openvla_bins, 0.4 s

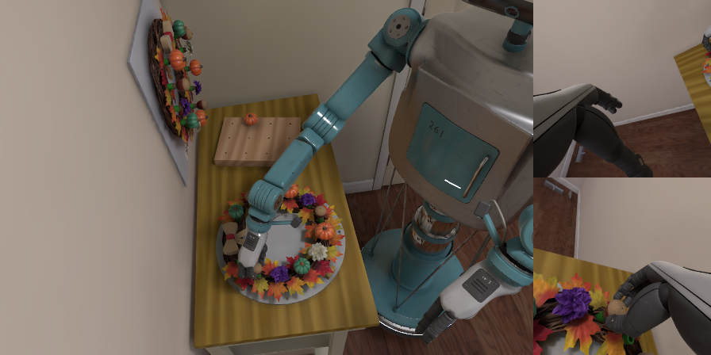R -28 243 1016, 9 60 79, -55 70 -47, 24, tips 15 26 124, 22 65 125, 3 66 125. L 313 233 653, 10 61 79, 83 -49 27, 96, tips 15 12 123, 21 -106 124, 4 -106 125. Base. Camera 1046, -10 -61 -79

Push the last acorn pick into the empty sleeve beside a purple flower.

128 129 130 128 128 128 28 127 112 135 129 139 133 127 135 130 128 128 128 128 128 128 255 128 128 128 128 128 128 128 128 128 128 128 128
